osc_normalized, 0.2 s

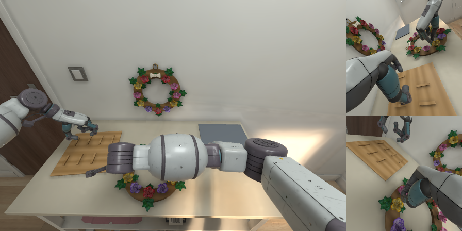R 560 211 82, 0 1 -100, 95 31 0, 0, tips 18 51 151, 26 63 154, 9 55 85. L 693 439 144, 0 0 -100, -35 94 0, 31, tips 24 -23 135, 24 -93 136, 8 -55 93. Base. Head 0 38. Camera 195 0 669, 79 0 -62, 0 -100 0

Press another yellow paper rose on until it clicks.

[-0.080, -0.024, -0.024, 0.000, 0.000, 0.000, 1.00, -0.025, -0.171, 0.071, -0.036, 0.174, 0.075, 0.000, 0.000, 0.058, 0.000, 0.000, 0.000, 0.000, 0.000, 0.000, 0.49, 0.000, 0.000, 0.000, 0.000, 0.000, 0.000, 0.000, 0.000, 0.000, 0.000, 0.000, 0.000, 0.000, 0.000]
